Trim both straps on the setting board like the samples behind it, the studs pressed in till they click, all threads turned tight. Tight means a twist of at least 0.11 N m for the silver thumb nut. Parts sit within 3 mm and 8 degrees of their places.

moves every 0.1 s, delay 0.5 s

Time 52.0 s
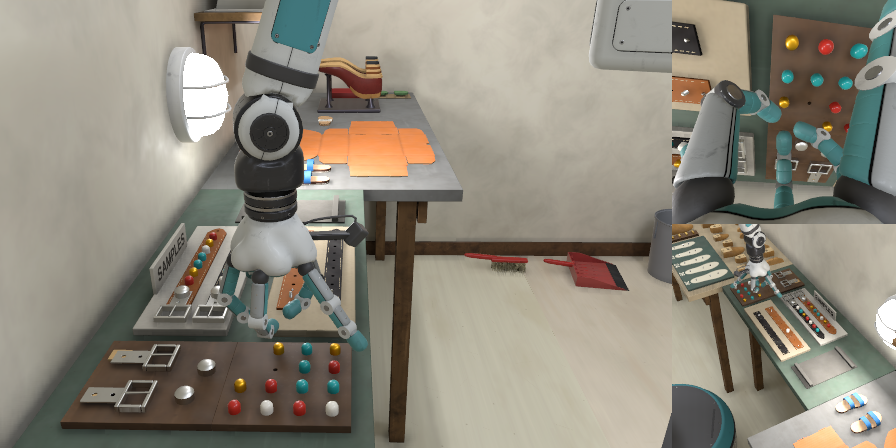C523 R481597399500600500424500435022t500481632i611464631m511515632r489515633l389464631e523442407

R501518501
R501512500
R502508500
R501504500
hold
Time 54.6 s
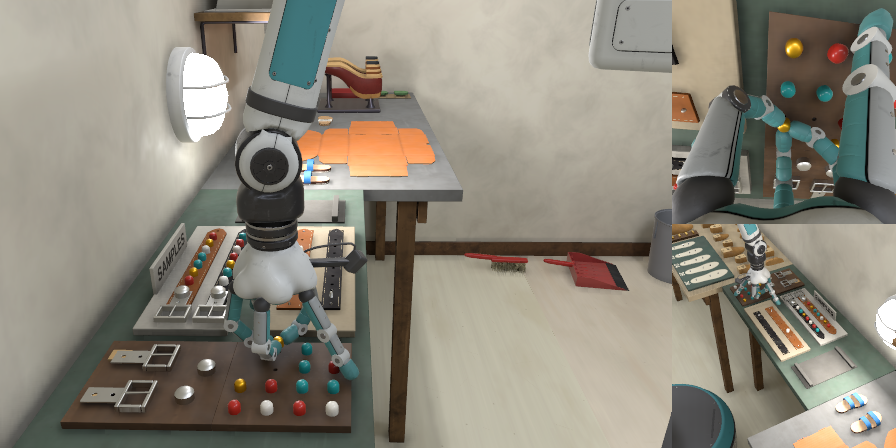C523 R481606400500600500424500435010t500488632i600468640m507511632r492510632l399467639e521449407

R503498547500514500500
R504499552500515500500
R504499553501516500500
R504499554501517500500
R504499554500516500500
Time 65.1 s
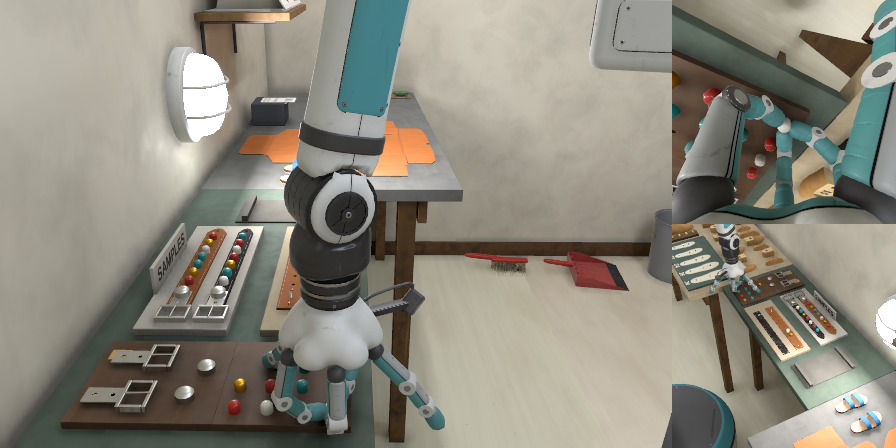C523 R498609372500600500451500413010t500487632i607465634m508511632r493511632l393465634e527449386

R501487523500506500500i493502504
R501493529500509500500
R502497537500513500500i496502502
R502498545500516500500
R502499550500517500500
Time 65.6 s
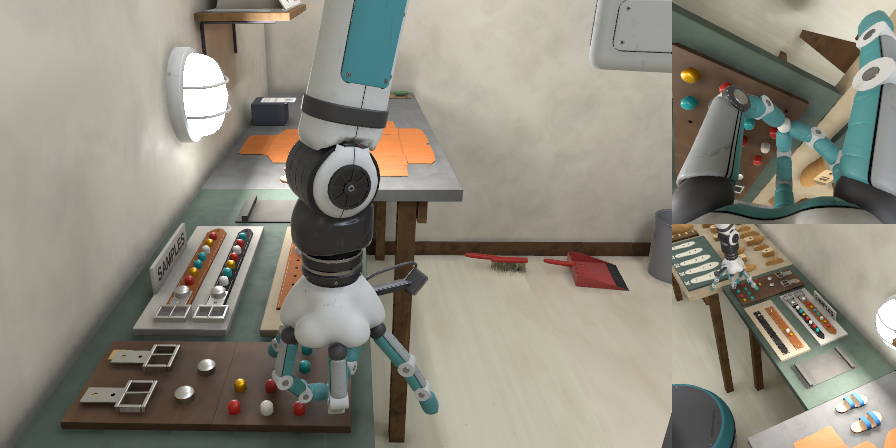C523 R498602374500600500450500413010t500487632i598468640m508511632r493510632l401468640e529443387

R502499552500518500500
R502499552500518500500
R503499552500519500500
R503500552501519500500
R502499552501518500500
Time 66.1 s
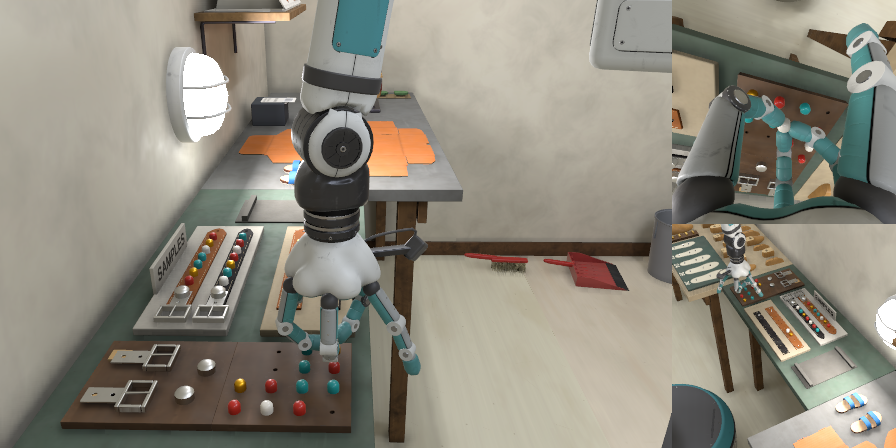C523 R498599391500600500434500425010t500488632i591471644m508511632r493510632l400468640e526438399

R502499552500518500500
R502499552500518500500
R502500552501518499500
R502499551501518498500
R502499550501518498500
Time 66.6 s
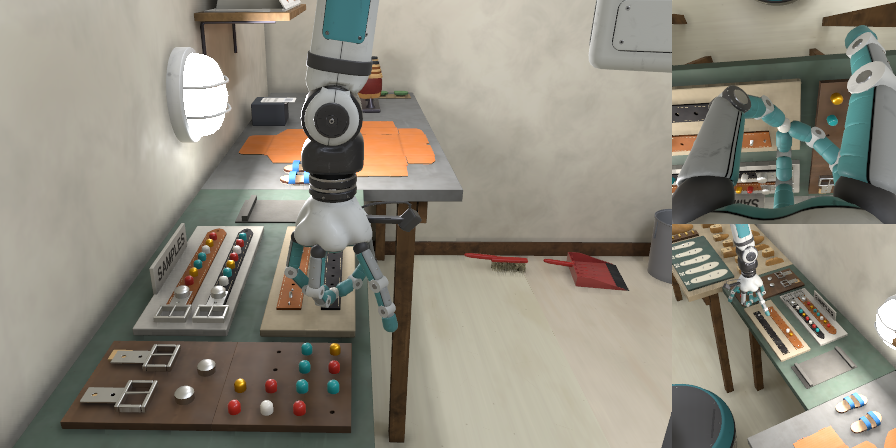C523 R498599419500600500412500452010t500488632i590471645m508511632r493510632l400468640e524437420

R502500549501516498500
R501503541501511498500
R501506531500507498500
R501510518
R501512509500501499500
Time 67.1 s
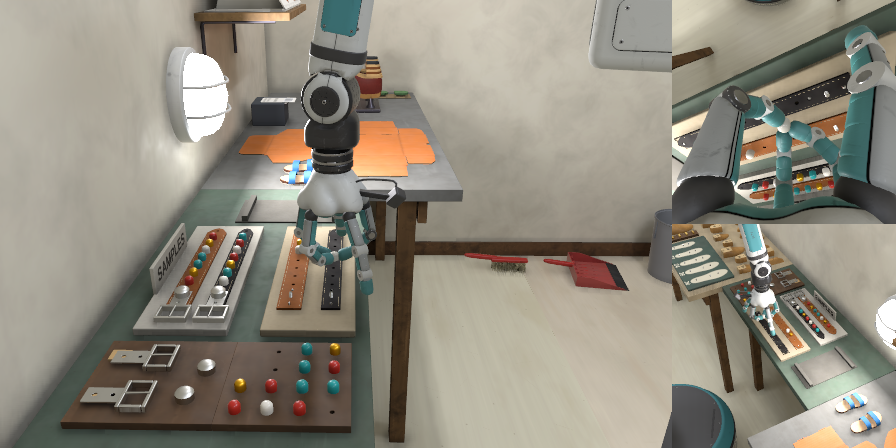C523 R499599450502600500401502488010t500488632i590471645m508511632r493510632l400468640e527439444

R501508503
R501502501
hold
hold
R501500500t500504497i499500501m497497497
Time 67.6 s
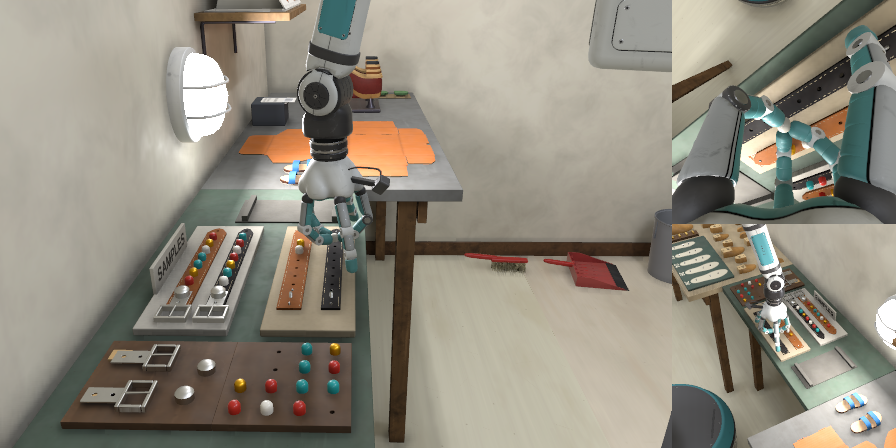C523 R499602466505600499400505503010t500488632i590471645m508511632r493510632l400468640e528443453

R501502500t500503498m498498498r502497498
R501502500i499500500m499498499r501498499
R501502500t500502499i501499499m499499499l499500499
R501502500i504498498r501499499l498499498
R501502500t500501499i506498497m499499499l497499497
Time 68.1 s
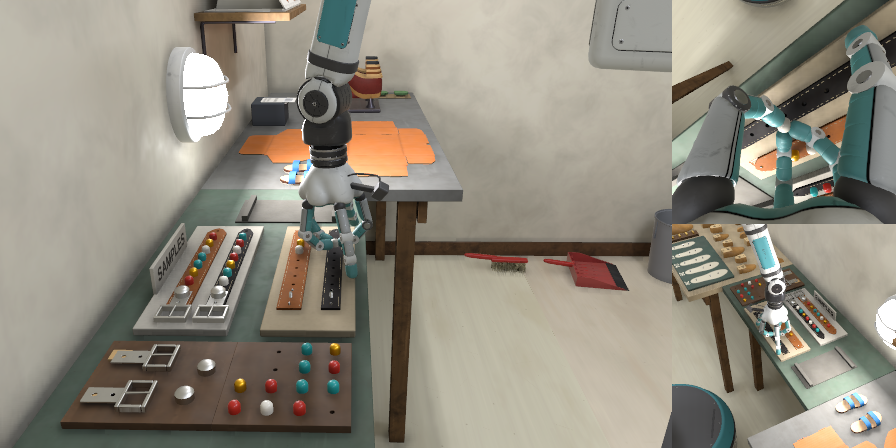C523 R499604467506600499400506503010t500488632i590471645m508511632r493510632l400468640e528445454

R501501501i507498496l495498496
R501502501i506498496l493498495
R501502500i506498497
R501502500i504499497l493498495
Ri503499498r501499499
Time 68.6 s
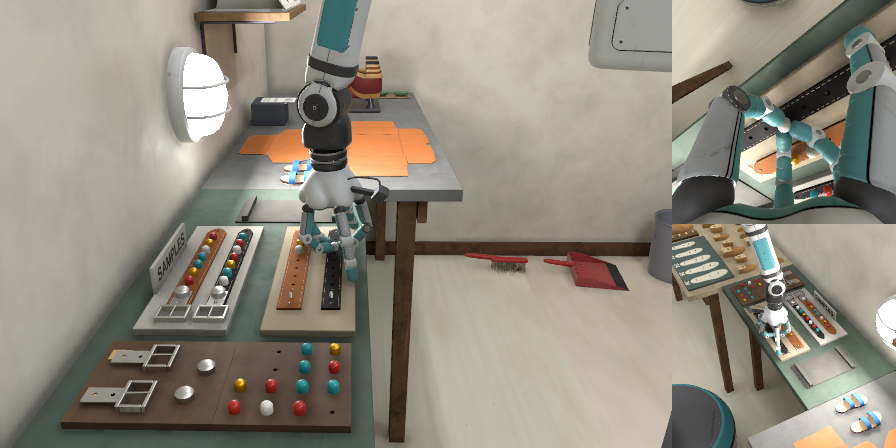C523 R499605467506600499400506503010t500487632i591470644m508511632r492511632l401468641e527447454

Ri503499498
Ri502499498l498499498
Ri501500499
Rm500499500
Rt500501500m500499500r500499500l499500499
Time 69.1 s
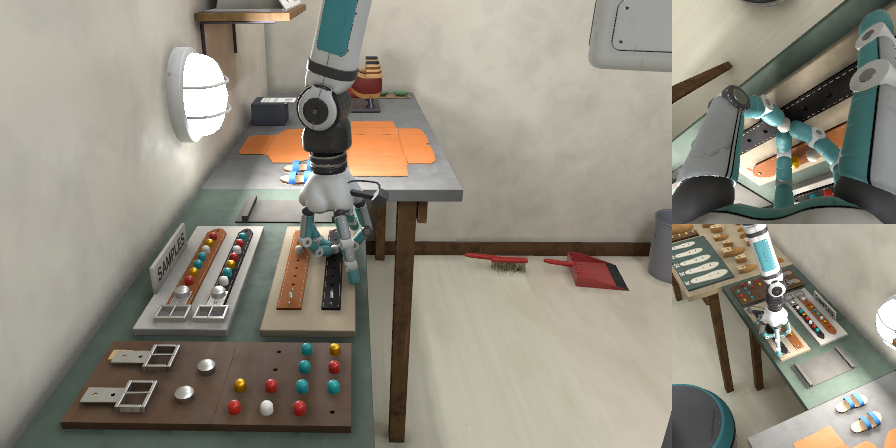C523 R499607467506600499400506503011t500487632i600468639m508511632r492511632l396466637e527448454

Rt500499500m500501500r500501500
Rm500501500r499501500
Rt500499500m501501500
Rt500499500m501501500r499501500
Rt500496500m502503500r498503500
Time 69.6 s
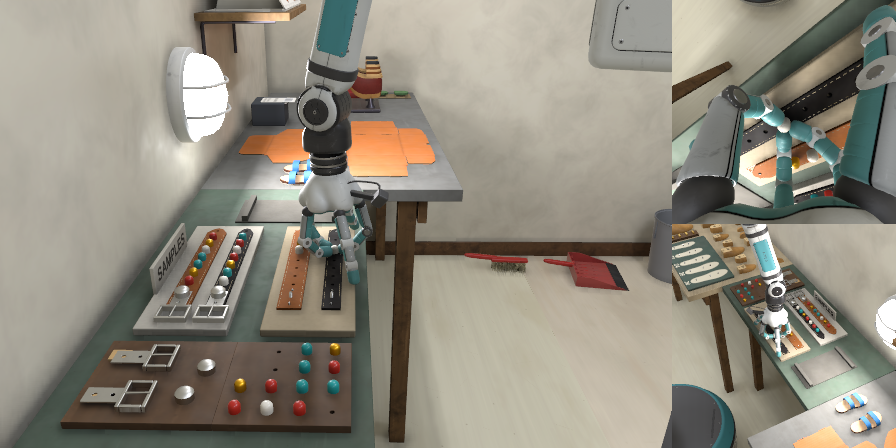C523 R499607467506600499400506503011t500487632i602467638m508511632r492511632l396466637e527448454

hold
Ri505498497l495498496
Ri507498495m501501500l496498497
Rt500499500i508497494m501501500r499501500l491497492
hold
